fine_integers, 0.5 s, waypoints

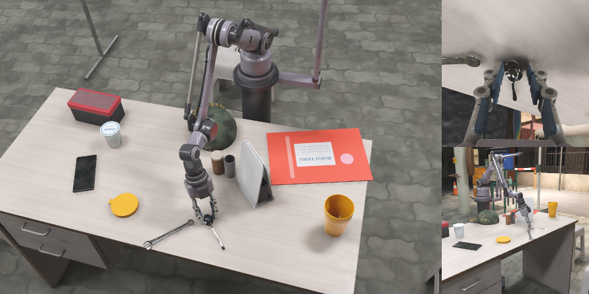R 556 -17 21, 26 23 -94, -65 76 0, 34. Camera 1238 332 1228, -61 -25 -76, -29 95 -7
55638,-1650,2127,-9787,26334,1766,3375

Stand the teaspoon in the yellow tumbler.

55578,-1459,1927,-9791,26389,1788,6
